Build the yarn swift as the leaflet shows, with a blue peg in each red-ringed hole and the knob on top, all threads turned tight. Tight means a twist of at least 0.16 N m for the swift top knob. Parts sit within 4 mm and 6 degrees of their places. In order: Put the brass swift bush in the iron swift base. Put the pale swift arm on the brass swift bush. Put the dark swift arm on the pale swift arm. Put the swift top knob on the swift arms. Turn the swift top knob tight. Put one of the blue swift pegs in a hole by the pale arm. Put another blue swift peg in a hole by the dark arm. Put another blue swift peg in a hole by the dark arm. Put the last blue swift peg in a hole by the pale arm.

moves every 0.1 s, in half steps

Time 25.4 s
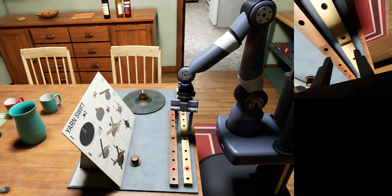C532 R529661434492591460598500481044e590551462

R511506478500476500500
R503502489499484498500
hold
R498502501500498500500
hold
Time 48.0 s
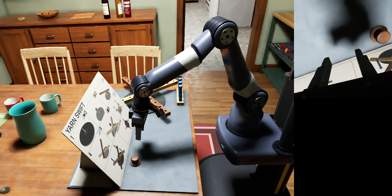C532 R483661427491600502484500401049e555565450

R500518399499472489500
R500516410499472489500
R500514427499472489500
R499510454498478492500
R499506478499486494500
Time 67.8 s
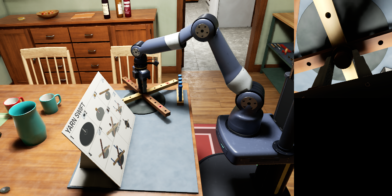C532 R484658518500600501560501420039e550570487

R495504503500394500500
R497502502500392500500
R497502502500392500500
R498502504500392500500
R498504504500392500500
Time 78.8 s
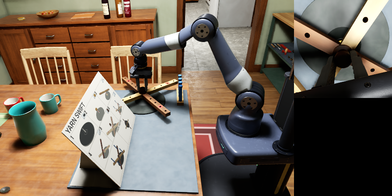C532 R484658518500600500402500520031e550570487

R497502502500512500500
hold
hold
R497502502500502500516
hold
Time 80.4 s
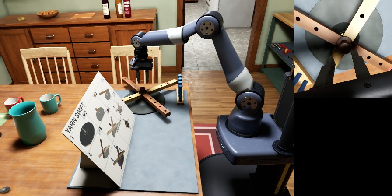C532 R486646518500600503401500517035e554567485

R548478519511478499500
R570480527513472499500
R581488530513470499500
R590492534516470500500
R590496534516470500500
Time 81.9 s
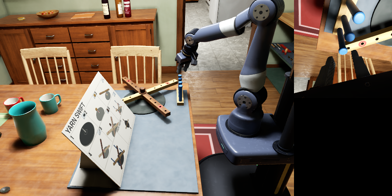C532 R539642536480592533414500449035e599551466

hold
hold
R492520507
R488536511
R488542516
R490540515
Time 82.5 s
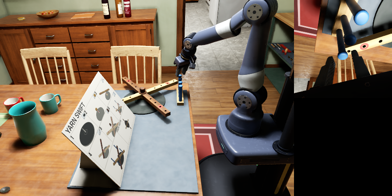C532 R537649538481593533414500449035e595551470

R491536512
R492528509
R494518506
hold
hold
R497502502500500500465
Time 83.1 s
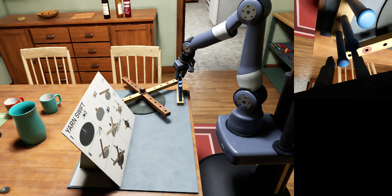C532 R536653540481593533414500450035e591552473

hold
hold
hold
hold
hold
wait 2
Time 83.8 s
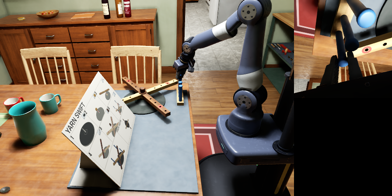C532 R536653540481592533414500449019e591552473

R497482502499500498509
R497460502
R487440501
R470430503500500500509
R450434505
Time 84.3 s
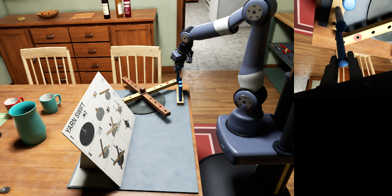C532 R533641540481593533414500449020e595551470

R435444511
R436464513
R449484511
R465496508
R481504506
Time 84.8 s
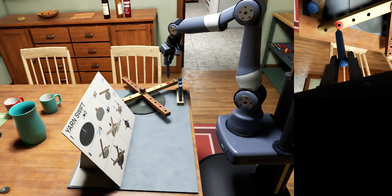C532 R520631542481593533414500449020e588552474

R489510504500502500500
R493514504
R495522503
R497528502
R498520501
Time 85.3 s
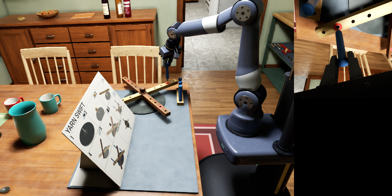C532 R518636542482593533413500450020e586553476

hold
hold
hold
R497510502498500501500
R497516502
R498516504
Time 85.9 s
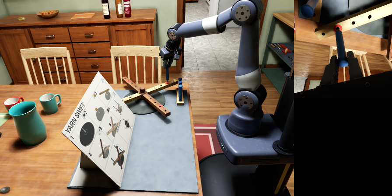C532 R518637542481593532413500450020e586553476

R498514504
R498512501
R498510501500500500500
hold
hold
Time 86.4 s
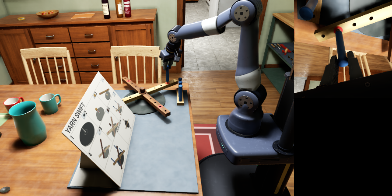C532 R518640542481593533413499450020e585553476

R497504502
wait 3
R498510504
R498516504
R497518502
R498516501
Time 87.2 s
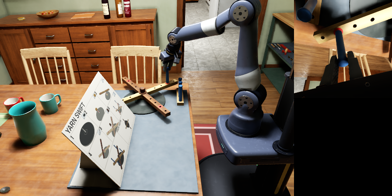C532 R518642542481593533413499450020e584553477

R498512501
R497510502
hold
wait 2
R499502503
hold
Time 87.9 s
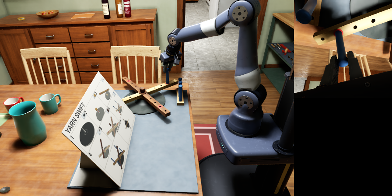C532 R518643542481593533413499450020e584553477

R498502501
hold
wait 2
R498504504500500500515
hold
R498504501
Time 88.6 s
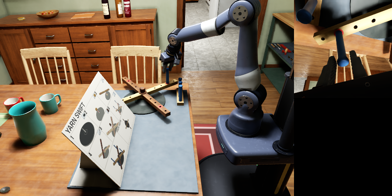C532 R519643542481592533413499450029e584553477

hold
hold
hold
R501484497
R504468491
R505468488
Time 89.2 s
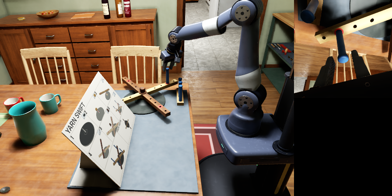C532 R519639541481592533413499450035e586553475

R504480491
R507490492
R512496489
R528508477
R545516465500502500500
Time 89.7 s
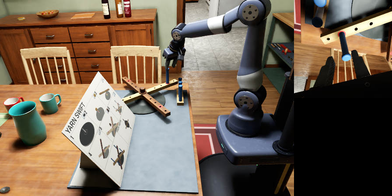C532 R524636537481592533413499450035e592551471

R554524458
R558530456500502500500
R547528465
R529520479499502498500
R511512491
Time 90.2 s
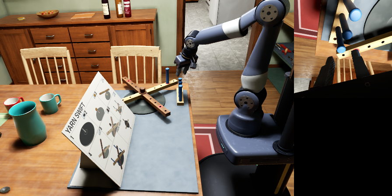C532 R537642526481592534412499452035e603551462

hold
hold
hold
R493518508
R490534515
R489542518
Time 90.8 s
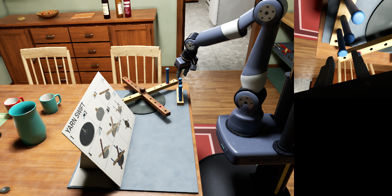C532 R537646527481592533412500452035e600551464

R490540515
R491536512
R493528511
R495518507
hold
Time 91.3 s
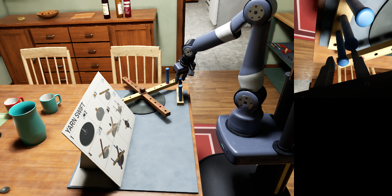C532 R535653530481592533412500452035e594551469

hold
R498502501500500500465
hold
hold
hold
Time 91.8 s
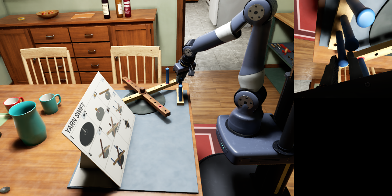C532 R536653530481592533412500452020e595551469

hold
hold
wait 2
R497482502500500500509
R495462503
R494464501
